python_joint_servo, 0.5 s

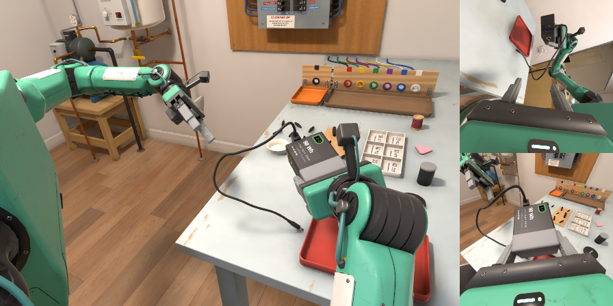R joints 31 41 -18 118 -93 64 -38, 572 -150 176, 37 85 -38, 93 -31 21, 75. L joints 66 69 -70 126 -47 39 1, 463 130 180, 6 -93 -35, -52 -33 79, 62. Torso joints 520. Camera 245 -489 527, 35 77 -54, 88 -47 -10
right.servo_j([0.546, 0.715, -0.314, 2.062, -1.628, 1.111, -0.657])
right.gripper.move(0.075)
left.servo_j([1.147, 1.203, -1.221, 2.196, -0.825, 0.672, 0.014])
left.gripper.move(0.062)
torso.move(0.520)

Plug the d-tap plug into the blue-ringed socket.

right.servo_j([0.574, 0.806, -0.284, 2.149, -1.849, 1.166, -0.175])
right.gripper.move(0.065)
left.servo_j([1.148, 1.203, -1.221, 2.196, -0.826, 0.672, 0.016])
